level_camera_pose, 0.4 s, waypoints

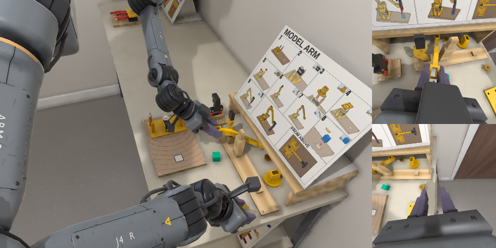R 143 637 331, 56 77 31, 48 0 -88, 32. L 109 704 660, 75 67 -3, -4 0 -100, 22. Base. Camera 793, 0 71 70, 100 -1 0
R536659333556577531548500412032 L527676415575567497496500400022 B500500500

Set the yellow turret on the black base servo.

L497656407574566512517500401000
